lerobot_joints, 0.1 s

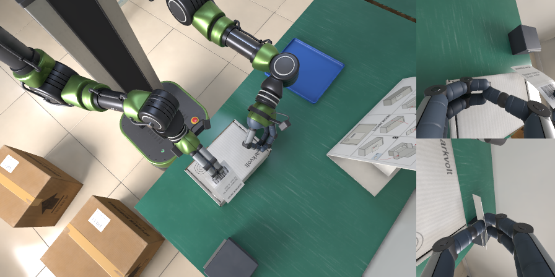R joints -24 0 104 -9 -84 23, 595 -62 185, 88 1 -47, 47 1 88, 0, tips 0 -8 145, 12 6 147, -12 7 146. L joints 3 15 75 71 -82 64, 635 76 148, 41 -48 -78, -21 -88 43, 0, tips 0 5 129, 12 -4 131, -12 -5 130. Torso joints 687. Base. Camera 721 -118 846, -30 16 -94, 70 70 -11
{"right_j1.pos": -24.3, "right_j2.pos": 0.5, "right_j3.pos": 103.8, "right_j4.pos": -9.0, "right_j5.pos": -83.7, "right_j6.pos": 22.8, "right_grip.pos": 0, "right_thumb_x.pos": 0.0, "right_thumb_y.pos": -7.6, "right_thumb_z.pos": 144.5, "right_index_x.pos": 11.5, "right_index_y.pos": 5.6, "right_index_z.pos": 146.8, "right_middle_x.pos": -11.5, "right_middle_y.pos": 6.7, "right_middle_z.pos": 146.0, "left_j1.pos": 2.9, "left_j2.pos": 15.1, "left_j3.pos": 75.2, "left_j4.pos": 71.3, "left_j5.pos": -82.4, "left_j6.pos": 63.7, "left_grip.pos": 0, "left_thumb_x.pos": 0.0, "left_thumb_y.pos": 4.6, "left_thumb_z.pos": 129.0, "left_index_x.pos": 11.5, "left_index_y.pos": -4.2, "left_index_z.pos": 130.8, "left_middle_x.pos": -11.5, "left_middle_y.pos": -5.1, "left_middle_z.pos": 130.3, "t1.pos": 687.5, "forward.pos": 0.0, "left.pos": 0.0, "turn_left.pos": 0.0}

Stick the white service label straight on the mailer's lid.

{"right_j1.pos": -31.6, "right_j2.pos": 0.0, "right_j3.pos": 103.9, "right_j4.pos": -11.5, "right_j5.pos": -84.6, "right_j6.pos": 30.2, "right_grip.pos": 0, "right_thumb_x.pos": 0.0, "right_thumb_y.pos": -4.6, "right_thumb_z.pos": 143.4, "right_index_x.pos": 11.5, "right_index_y.pos": 1.4, "right_index_z.pos": 145.2, "right_middle_x.pos": -11.5, "right_middle_y.pos": 2.6, "right_middle_z.pos": 144.9, "left_j1.pos": 3.2, "left_j2.pos": 17.6, "left_j3.pos": 72.0, "left_j4.pos": 71.2, "left_j5.pos": -85.6, "left_j6.pos": 68.8, "left_grip.pos": 0, "left_thumb_x.pos": 0.0, "left_thumb_y.pos": 3.6, "left_thumb_z.pos": 129.1, "left_index_x.pos": 11.5, "left_index_y.pos": -2.9, "left_index_z.pos": 130.1, "left_middle_x.pos": -11.5, "left_middle_y.pos": -4.9, "left_middle_z.pos": 130.6, "t1.pos": 687.5, "forward.pos": 0.1, "left.pos": -0.1, "turn_left.pos": 0.0}
